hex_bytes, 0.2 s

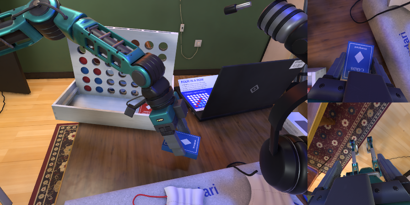R -417 248 111, 0 100 0, -58 0 -81, 94. L 96 372 354, 48 87 -15, -30 0 -95, 65. Camera 454, 4 58 81, 100 -6 0

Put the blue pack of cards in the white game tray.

80080080080080080000079A797723854801769690
